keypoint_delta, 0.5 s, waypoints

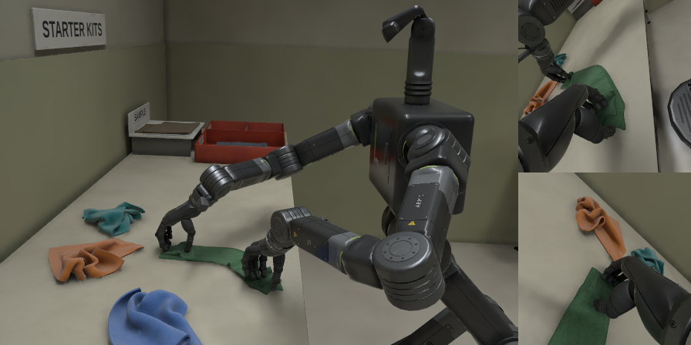R -208 583 1181, -2 100 0, -100 -2 6, 43, tips 15 17 124, 21 75 125, 4 75 125, -13 74 122, -28 74 110. L 42 582 1022, -1 100 3, 49 3 -87, 41, tips 15 -21 125, 21 -77 125, 4 -76 125, -12 -72 121, -27 -76 109. Base. Camera 602, 1 29 96, 100 -4 0

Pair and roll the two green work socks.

R491500501504501500495501500t500497500i500500501m500499501r500502499l500503500 L504500491499500505503501497t500502500i500503500m499502500r500497500l500499500 B500500500
